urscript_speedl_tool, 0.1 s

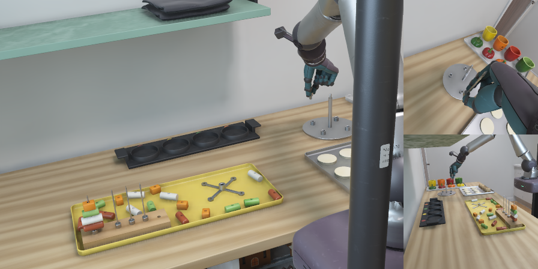R 271 512 1369, -18 97 18, 71 0 70, 2, tips 15 35 124, 16 60 126, 6 44 68, -10 41 61, -22 40 55. Base. Camera 1498, -4 41 91, 100 9 0

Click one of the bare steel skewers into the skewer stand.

speedl(in_tool([-0.022, 0.073, 0.068, -0.01, -0.02, 0.12]), a=5)
rq_move(255)
set_thumb([0.000, 0.000, 0.000])
set_index([0.000, 0.000, 0.000])
set_middle([0.000, 0.000, 0.000])
set_ring([0.000, 0.000, 0.000])
set_little([0.000, 0.000, 0.000])
set_base([0.000, 0.000, 0.00])
